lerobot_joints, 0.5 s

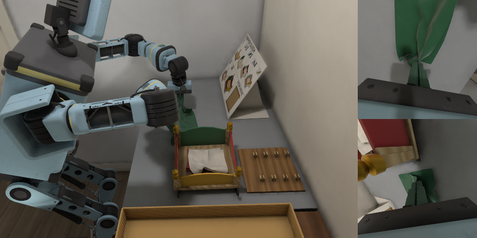R joints 129 17 -114 117 -118 80 29, 473 -59 814, 44 -10 -89, -87 20 -45, 2. L joints 113 34 -92 94 84 -85 -42, 538 160 806, -1 0 -100, -98 22 1, 2. Torso joints 354. Base. Camera 351 -964 1527, 12 81 -58, 98 -20 -7
{"right_j1.pos": 128.6, "right_j2.pos": 16.8, "right_j3.pos": -113.6, "right_j4.pos": 117.2, "right_j5.pos": -118.2, "right_j6.pos": 79.7, "right_j7.pos": 29.4, "right_grip.pos": 2, "left_j1.pos": 113.4, "left_j2.pos": 33.5, "left_j3.pos": -91.8, "left_j4.pos": 93.8, "left_j5.pos": 83.9, "left_j6.pos": -85.0, "left_j7.pos": -42.1, "left_grip.pos": 2, "t1.pos": 354.2, "forward.pos": 0.0, "left.pos": 0.0, "turn_left.pos": 0.0}

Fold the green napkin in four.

{"right_j1.pos": 126.1, "right_j2.pos": 15.0, "right_j3.pos": -116.3, "right_j4.pos": 118.2, "right_j5.pos": -124.3, "right_j6.pos": 81.2, "right_j7.pos": 34.3, "right_grip.pos": 0, "left_j1.pos": 111.5, "left_j2.pos": 33.3, "left_j3.pos": -92.4, "left_j4.pos": 93.4, "left_j5.pos": 82.2, "left_j6.pos": -83.4, "left_j7.pos": -42.0, "left_grip.pos": 1, "t1.pos": 354.0, "forward.pos": 0.0, "left.pos": 0.0, "turn_left.pos": 0.0}
